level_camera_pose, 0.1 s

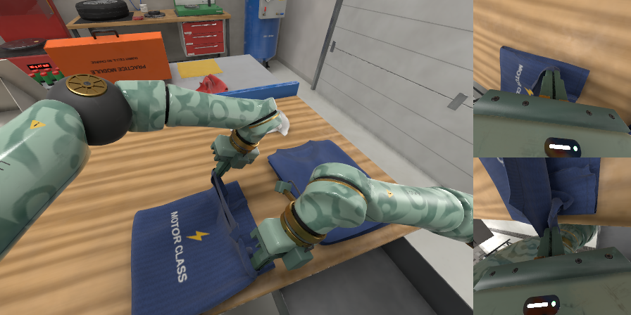R 38 406 107, -49 85 -20, 81 53 27, 2. L -49 411 343, -49 87 -1, 82 47 33, 2. Base. Head 0 46. Camera 1333, 0 72 70, 100 0 0
R510601277451585480581553527002 L488603336451587499582547533002 B500500500 E500500

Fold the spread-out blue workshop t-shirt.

R512608278447582479578557525000 L491609336447585500580551532000
